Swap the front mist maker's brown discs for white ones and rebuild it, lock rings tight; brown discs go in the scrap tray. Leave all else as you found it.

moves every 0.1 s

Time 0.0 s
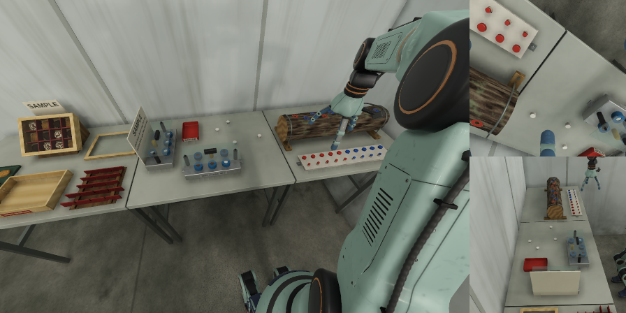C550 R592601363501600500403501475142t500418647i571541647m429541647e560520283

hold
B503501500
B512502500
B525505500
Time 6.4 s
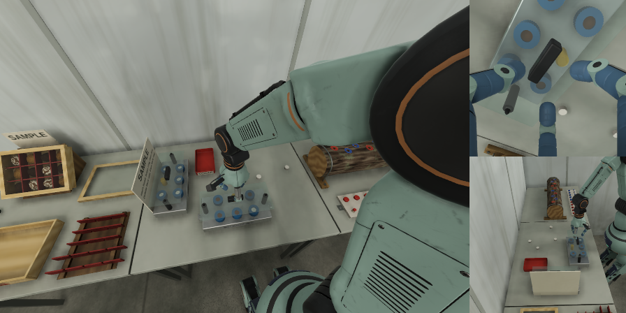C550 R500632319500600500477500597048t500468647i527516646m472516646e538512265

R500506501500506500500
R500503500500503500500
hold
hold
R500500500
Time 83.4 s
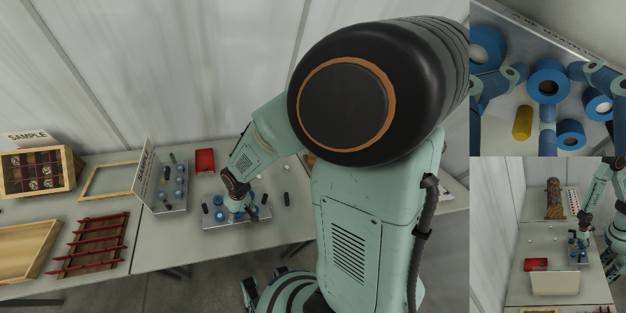C550 R503658310500600500402500481040t500473647i525514647m476514647e529519278

R500499499500451501500t500507497i491495496m508495496
R500497500500444500500t500511496i486492494m513492494
R500493500500452500500t500512495i485491493m514492493
R500487500500475500500t500514494i482490492m517491492
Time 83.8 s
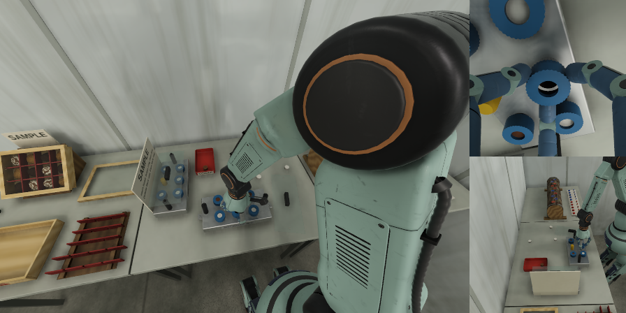C550 R503656310500600500439500421036t500474646i523514646m478512646e530519277

R500482500500493500500t500515494i481489491m518490491
R500480500t500511496i485491494m514492494
R500484500
R500491500m514493494
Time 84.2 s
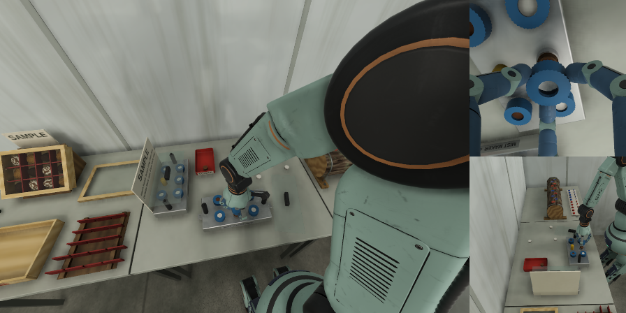C550 R503649310500600500441500419036t500474646i523514646m478513646e534515271

hold
hold
R499498515
R498496530
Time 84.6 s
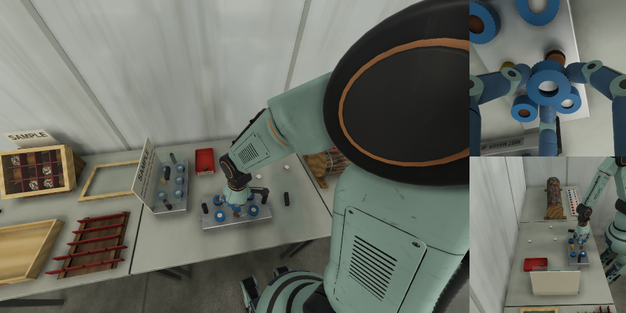C550 R502648313500600500441500419036t500474646i524514646m478513646e534515272

R497495544
R497493555
R497494559500500500500
R497497559i485491493
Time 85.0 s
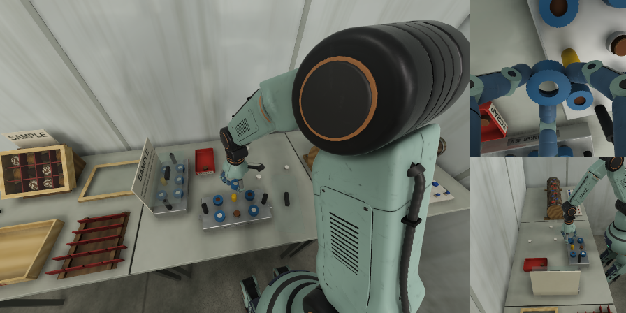C550 R501645338500600499441500419036t500474646i524514646m478513646e531521282

R497508557t500513495i483490492m516491493
R497522551t500515494i481488490m518490491
R498538537i480488490m519489491
R499548522
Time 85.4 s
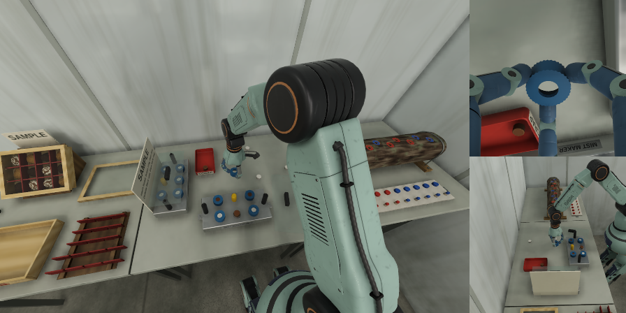C550 R501657357501600499441499420036t500475646i523513646m478512646e527533298

R499543509
R499533502
R500523499
R500516499t500513495i483490492m516492493
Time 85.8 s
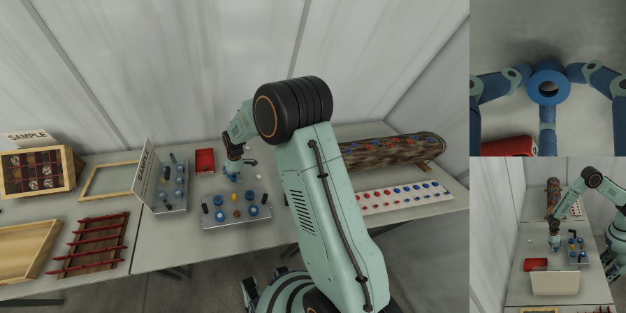C550 R500671359500600500441500419036t500474646i523513646m478512646e524542306

R500508499t500510496i486492494m513494495
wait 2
Rt500511496
Rt500508497i489494496m510495496
Rt500503499i496498499m504498499
Rt500499500i501500500m499501500
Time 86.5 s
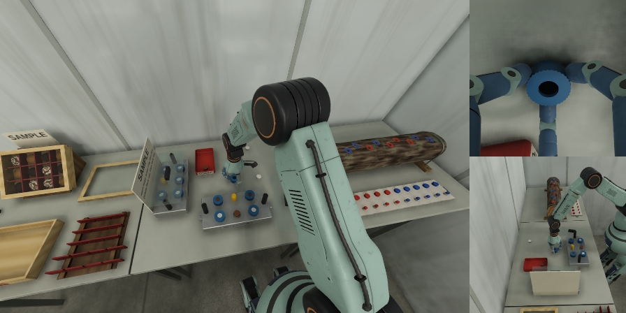C550 R500672359500600500441500419036t500474646i524514646m478513646e523543307

Rt500497500i503501500m497502500
Rt500496500i503502500m497502500
hold
Ri501501500m498501500
Rt500498500m498501500
R500499500i501500500
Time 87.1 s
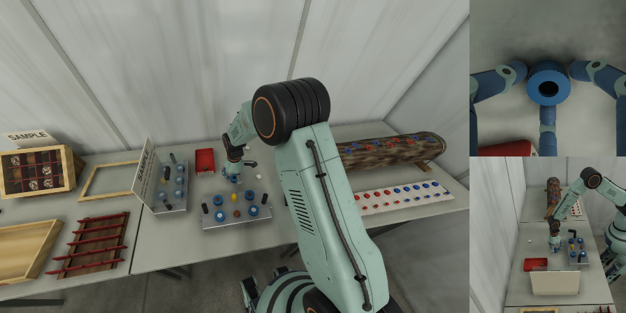C550 R500672359500600500441500419045t500469646i527516647m474515646e523543307

R500489500
R500476499500501500500
R500463492500503500500m499500500
R501456483500505500500t500504500i496498500m503498500
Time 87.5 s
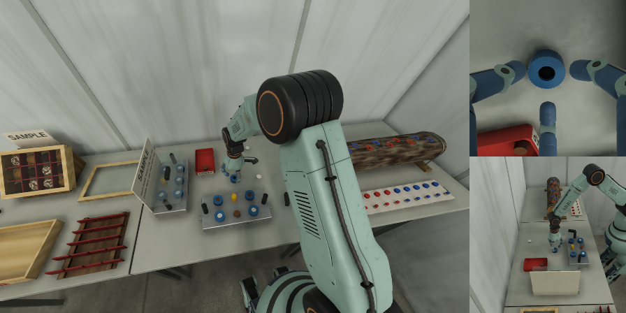C550 R500662357500600500439500421047t500468646i528516647m473516646e525537301

R502458467500506500500
R503468452499507500500t500504500i496498500
R503481443499509500500t500504500i496498500m504498500
R503491439499509500500t500501500i499500500m501499500
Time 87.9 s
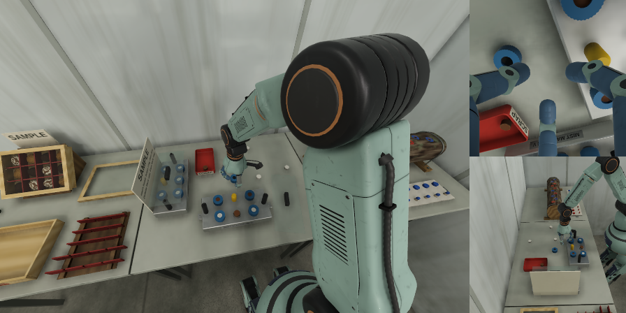C550 R501648339500600501431500428039t500473646i524514647m476514646e530523285

R504497438499508500500t500504499i493496498m506497498
R504501440499507499500t500502500i498499500m502499500
R503505453499506499500t500506498i491495497m508495497
R502509470t500500501i501501501m499500501
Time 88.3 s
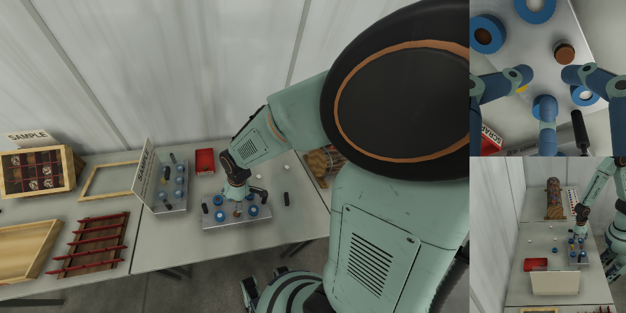C550 R502648314500600501423501436030t500476646i519511646m480512645e534516272

R501507486499501500500t500505498i493496497m506496498
R500503496t500498501i504502501m497502502
Rt500498501i503502501
R500500500i505503502
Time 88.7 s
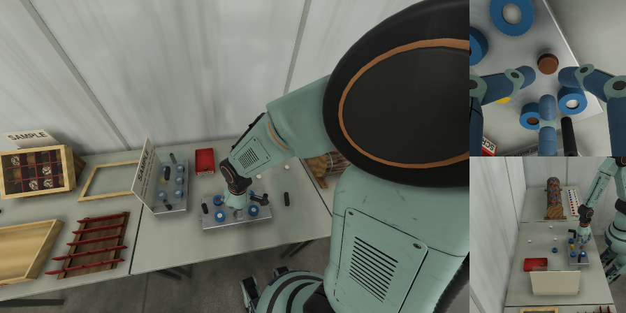C550 R503650310500600500423500437028t500477646i518511645m481511646e534515271

R500502500
R499512500
R499523500
R500524500
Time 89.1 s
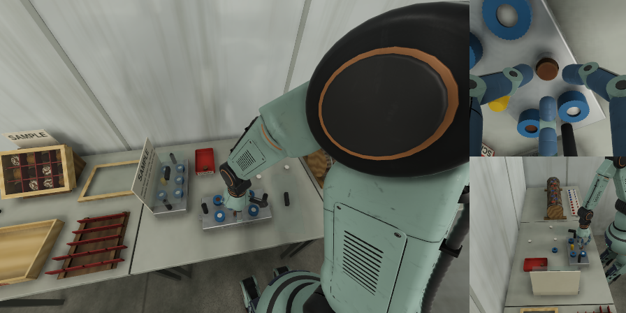C550 R502655310500600500423500437032t500476647i521512646m479512646e531518275

R500518500
R500510500
R500504500
hold
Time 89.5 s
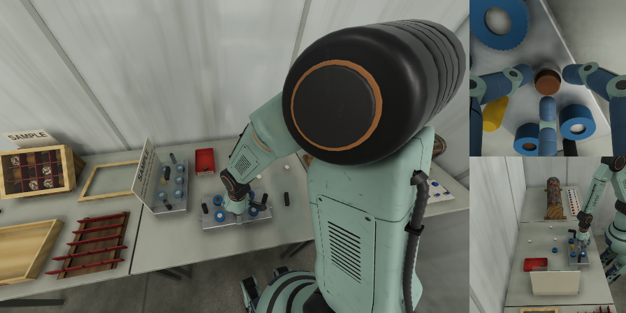C550 R502660310500600500423500437032t500476647i521512646m479512646e528520279

hold
R500500500t500505500i496498500m504498500
hold
Rt500505500i496497500m504498500
Rt500505500i496497500m504497500
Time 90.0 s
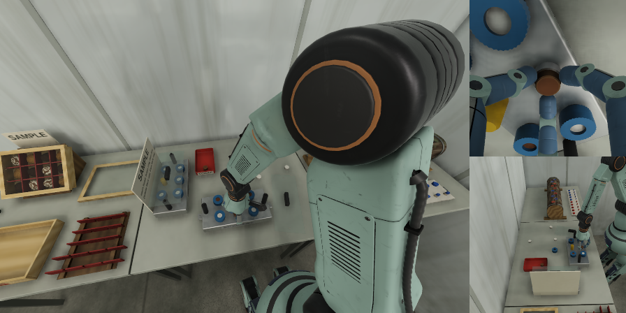C550 R502660310500600500423500437025t500480647i518511646m482510647e528520279

Rt500501500i496497500m504498500
Rt500502499i498499499m502499499
Rt500505498i494496497m505497497
Rt500506497i494496496m506497496
